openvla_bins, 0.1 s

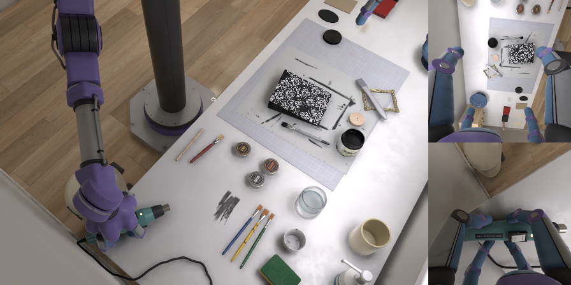R -264 233 1031, -5 42 90, 91 38 -13, 52, tips 0 -37 177, 36 -5 176, -7 35 176, -35 6 176. L 449 -308 860, -1 51 86, -97 19 -12, 195, tips 0 110 179, 110 0 179, 0 -110 179, -110 0 179. Camera 1059, 3 -48 -88

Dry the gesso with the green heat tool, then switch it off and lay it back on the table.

128 127 127 128 128 128 48 128 129 128 127 129 127 129 128 128 128 128 128 128 128 128 128 128 128 255 128 128 128 128 128 128 128 128 128 128 128 128
